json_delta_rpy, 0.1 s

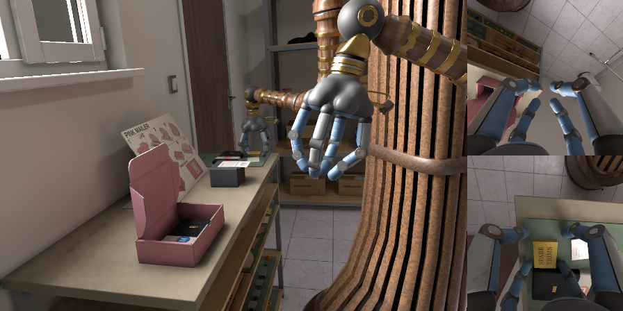R 237 -651 24, 0 0 -100, 95 32 0, 94, tips 0 -57 179, 57 0 179, 0 56 179, -57 0 179. L 417 354 241, 31 1 -95, -67 71 -22, 36, tips 0 28 179, 28 0 179, 0 -28 178, -28 0 179. Base. Camera 735 966 454, -22 -94 -25, -96 25 -8

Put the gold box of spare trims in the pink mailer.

{}
